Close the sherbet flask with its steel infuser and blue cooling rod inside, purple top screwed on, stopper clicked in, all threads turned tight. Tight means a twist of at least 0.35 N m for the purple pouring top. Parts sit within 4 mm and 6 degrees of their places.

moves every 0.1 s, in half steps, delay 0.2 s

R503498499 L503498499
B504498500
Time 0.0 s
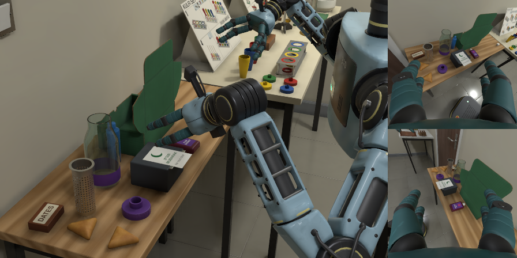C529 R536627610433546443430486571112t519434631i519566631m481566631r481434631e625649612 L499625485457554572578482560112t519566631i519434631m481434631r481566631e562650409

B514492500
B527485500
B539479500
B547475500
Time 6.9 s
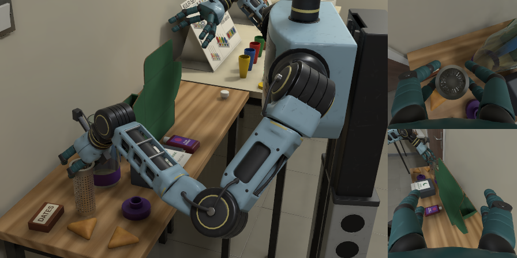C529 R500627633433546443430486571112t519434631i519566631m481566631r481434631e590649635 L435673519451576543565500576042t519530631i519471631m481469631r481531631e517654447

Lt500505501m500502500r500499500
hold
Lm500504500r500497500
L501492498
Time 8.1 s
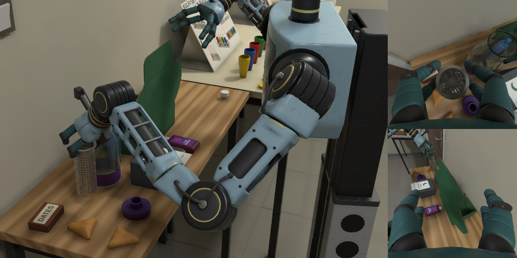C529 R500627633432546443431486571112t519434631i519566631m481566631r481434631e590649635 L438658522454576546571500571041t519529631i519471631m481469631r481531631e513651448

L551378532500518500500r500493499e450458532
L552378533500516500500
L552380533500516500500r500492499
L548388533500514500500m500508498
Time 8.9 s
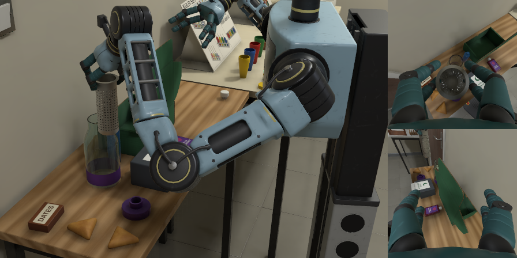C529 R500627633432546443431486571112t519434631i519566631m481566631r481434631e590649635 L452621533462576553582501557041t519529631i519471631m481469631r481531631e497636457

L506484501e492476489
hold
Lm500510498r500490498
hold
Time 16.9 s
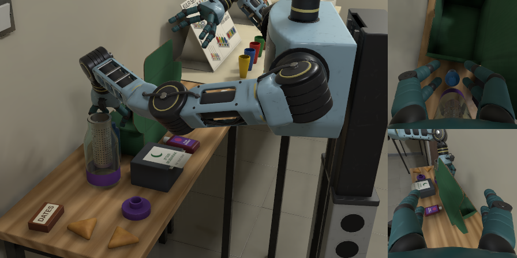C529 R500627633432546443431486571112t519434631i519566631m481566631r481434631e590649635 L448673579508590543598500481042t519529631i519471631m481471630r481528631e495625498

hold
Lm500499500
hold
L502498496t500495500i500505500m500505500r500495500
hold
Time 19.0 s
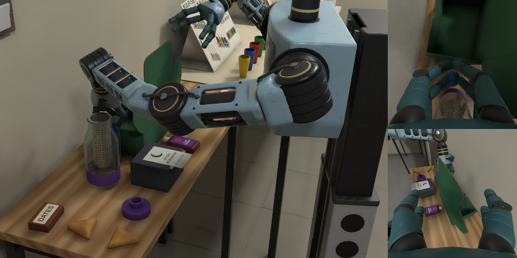C529 R500627633433546443430486571112t519434631i519566631m481566631r481434631e590649635 L448674579508590543598500481000t519506631i519492631m481486632r481517631e495626498

L501488498500498500500t500498498i500504497m500507497r500494498
L498474499500494500500t500494497i500510495m500512495r500488496
L496452500500486500500t500498499i500503498m500505498r500495498
L490426501499478502500e493478501
L483402502499472502500
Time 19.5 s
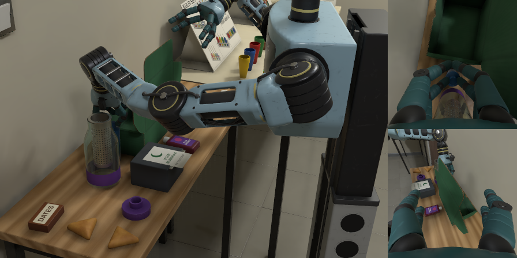C529 R500627633433546443430486571112t519434631i519566631m481566631r481434631e590649635 L448673579508590543598500482000t519506630i519493630m481488631r481516631e495625498

L477384504500468500500
L474372502500464500500
L473368494500462500500
L476368485502460501500
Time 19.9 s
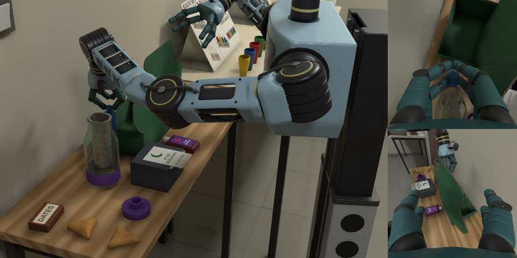C529 R500627633433546442430486571112t519434631i519566631m481566631r481434631e590649635 L445658580501590543600500497000t519506630i519493630m481488631r481516631e493620498

L483370472502460501500
L494378453500460500500
L504390434500462500500e484478455
L519412415500462500500
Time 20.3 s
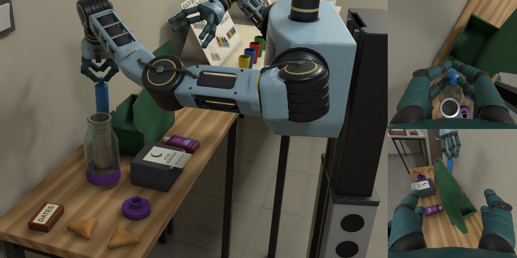C529 R500627633433546442430486571112t519434631i519566631m481566631r481434631e590649635 L441639579493590543599500516000t519506630i519493630m481488631r481516631e491610497

L534436397500460500500t500499499i500503499
L545460385500460500500
L553478379498460499500
L554490381498462499500t500498500i500504499e495514388
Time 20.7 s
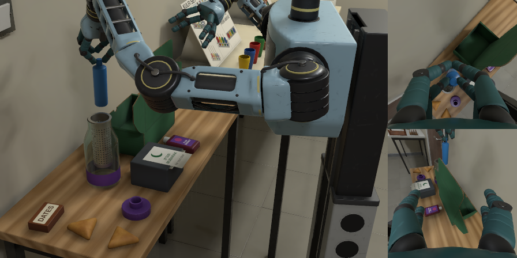C529 R500627633433546442430486571112t519434631i519566631m481566631r481434631e590649635 L442621566482590540591500541000t519506630i519493630m481488631r481516631e488608487

L551496391497466496500e501494386
L542496411497474496500e504476402
L530496437497482496500t500498499e505476432
L519496460497488496500e504478459
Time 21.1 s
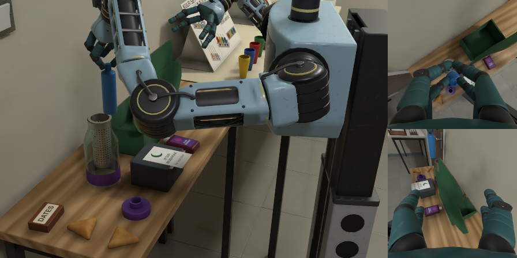C529 R500627633433546442430486571112t519434631i519566631m481566631r481434631e590649635 L450618547472589536580501560000t519506631i519493630m481488631r481516631e487612468

L510496478e503488479
hold
hold
hold
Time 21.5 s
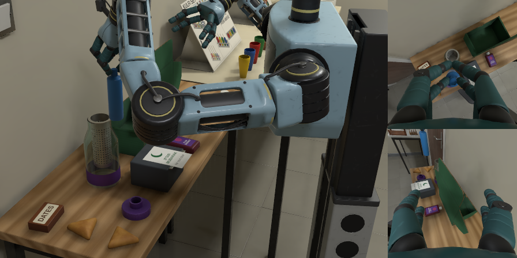C529 R500627633433546442430486571112t519434631i519566631m481566631r481434631e590649635 L454617539470590532574500567000t519506631i519493631m481488631r481516631e488608459

hold
hold
hold
R505488496498498504500t500506500i500494500m500494500r500506500 L497498505
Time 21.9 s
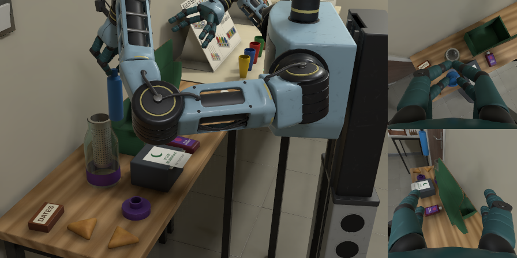C529 R500627633433546443430486571112t519434631i519566631m481566631r481434631e589649635 L454617539471590532574500567000t519506631i519493631m481488631r481516631e488608459

R508474490495494504500t500512500i500488500m500488500r500512500 L488500514
R512456475491490509500t500512500 L473502533
R512446457486484513500t500510500i500489500m500489500r500511500 L460504549
R508452427483480514500t500503501i500495501m500495501r500505501 L452508558
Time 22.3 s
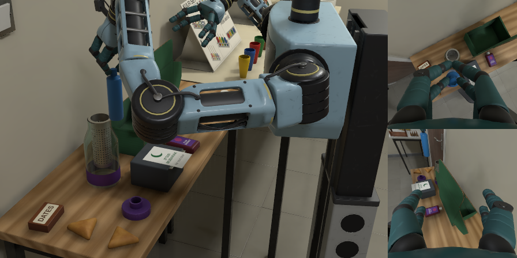C529 R500626632433545441430486570105t519440631i519561632m481561632r481439632e589650635 L453617540471590532574500567000t519506631i519493631m481488631r481516631e488608460

R502466405481478514500t500503500i500497500m500497500r500503500 L449514559
R491494383482476513500t500503500i500495500m500495500r500505500e498524471 L460524549
R483520374484476509500t500509500i500487501m500487501r500513501e504526463 L470534534
R476544370487478507500t500500499i500499500m500499500r500501500e509524464 L483548518
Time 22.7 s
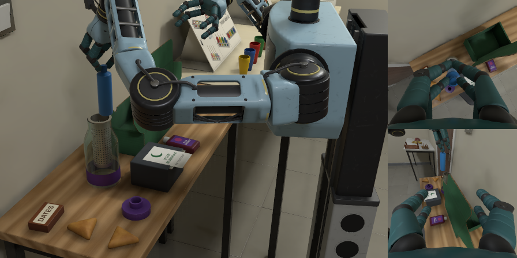C529 R501618622436535432424487564087t519448632i519552632m481552632r481448632e587651635 L446618549472591532574500567000t519506631i519493631m481488631r481516631e487605469

R472560373492480502500t500506500i500491500m500491500r500509500 L494566506
R470570376498482499500t500496500i500506499m500506499r500494499 L500584500
R468576380502484496500t500497500 L503596499
R466580383508486493500 L503600499
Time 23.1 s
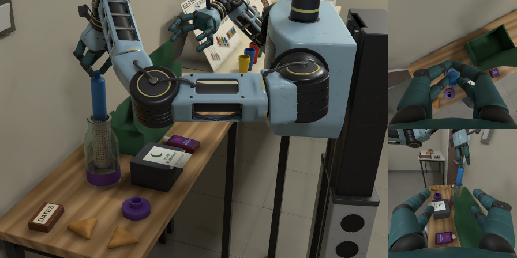C529 R498622604443527423418489556076t519453631i519545632m481545632r481455632e588655630 L441624553471590532574500567000t519506631i519493631m481488631r481516631e487608472

R465582385514486492500 L504598497
R464584387520488488500 L502584496
R463586388524490486500 L502566496e508536493
R462588390530492482500 L504542497e508530498
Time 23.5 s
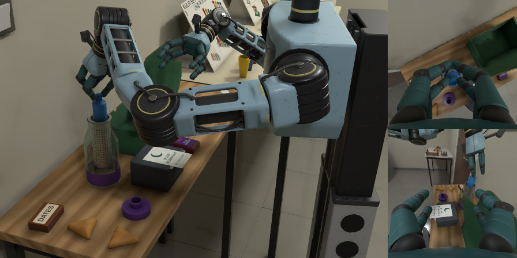C529 R492637582452531418412490547083t519450631i519550632m481550632r481450632e586656630 L441642554471590532574500567000t519506631i519493631m481488631r481516631e488616470

R463588393536494481500e387498531 L504524497e504518500
R464586396538496480500e370512504
R464584400541498479500e362524472
R464580403544498478500e360528448
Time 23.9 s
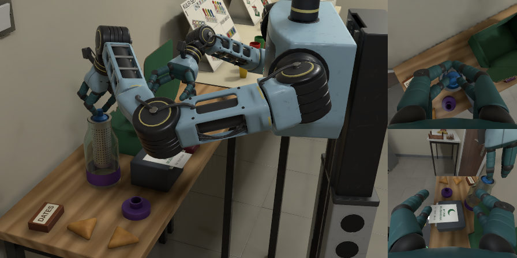C529 R486651564461547421409492540084t519450631i519550631m481550631r481450631e572654636 L441651553471590532574500567000t519506631i519493631m481488631r481516631e489621469

R467574406547498478500e363526429
R469570412547500478500e369520414
R470566417548500479500e377510407
R472562423548502479500e388500402
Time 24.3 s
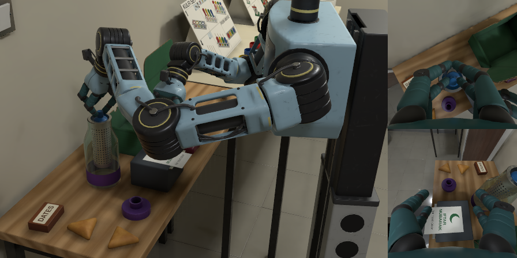C529 R480666548469568434407494537084t519450631i519550631m481550631r481450631e550659629 L441652553471590532574500567000t519506631i519493631m481488631r481516631e489621469

R473558426547502478500e395490396
R476554427547502478500e400478399
R477552430547502478500e399460406
R479550434547502478500e399442410
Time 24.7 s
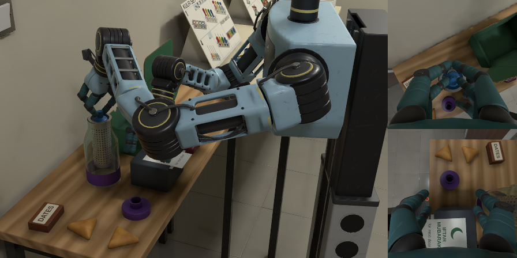C529 R475676537477585452407496536084t519450631i519550631m481550631r481450631e532660614 L441652553471590532574500567000t519506631i519493631m481488631r481516631e489621469

R479548438547504478500e406430409
R481542444543504480500e420430408
R483534452536504484500
R490524465527502488500
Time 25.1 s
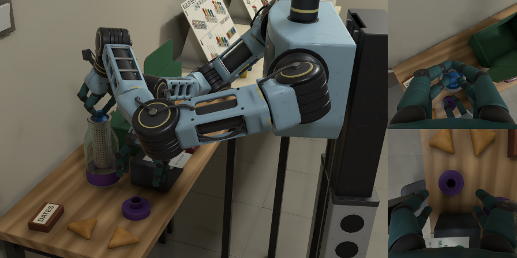C529 R472685525489597476407499536084t519450631i519550631m481550631r481450631e516652598 L441652553471590532574500567000t519506631i519493631m481488631r481516631e489621469

R495514477518502492500
R500508488
R500504496
hold
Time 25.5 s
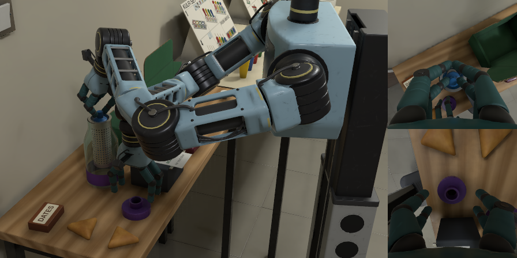C529 R469691518499600497407500538084t519450631i519550631m481550631r481450631e508644584 L441652553471590532574500567000t519506631i519493631m481488631r481516631e489621469

R500500500500500500500
hold
hold
hold
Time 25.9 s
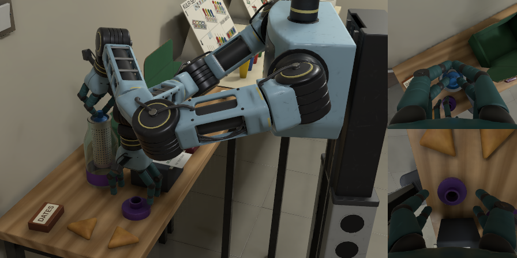C529 R469692517500600500408500538084t519450631i519550631m481550631r481450631e508644583 L441652553471590532574500567000t519506631i519493631m481488631r481516631e489621468

hold
hold
L502498501
hold
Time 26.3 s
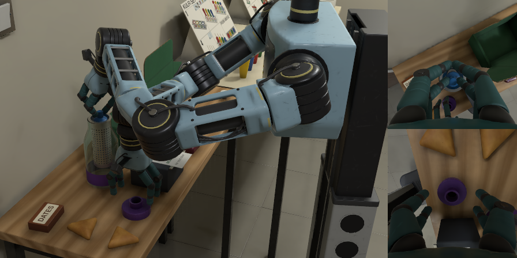C529 R469692517500600500408500538084t519450631i519550631m481550631r481450631e508644582 L441652553471590532574500567000t519506631i519493631m481488631r481516631e489621468

R504498500
hold
hold
R504498502
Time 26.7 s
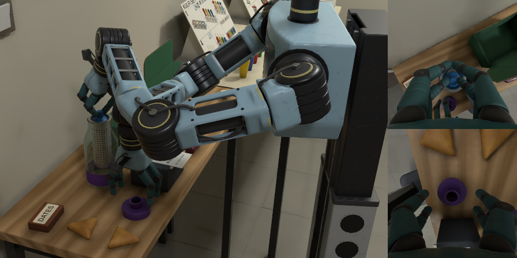C529 R469692517500600500408500538084t519450631i519550631m481550631r481450631e508644582 L441652553471590532574500567000t519506631i519493631m481488631r481516631e489621469

hold
hold
hold
R502506501 Lt500499500i500502499m500504499r500496499
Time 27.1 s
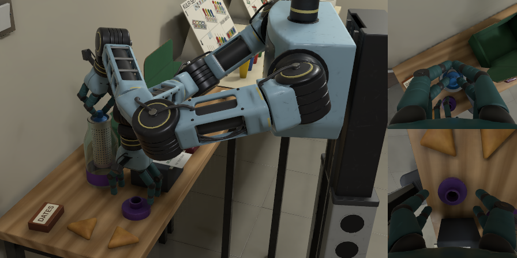C529 R469692517500600500408500538084t519450631i519550631m481550631r481450631e508644583 L441652553471590532574500567000t519506631i519493631m481488631r481516631e489621469

R502516501 L503494499t500505500i500496500m500499499r500499499
R504530500 L504486497t500512500i500489500m500494500r500503500
R504542500 L505474491t500513500i500488500m500493500r500504500
R504548500 L508456482m500493500r500504500
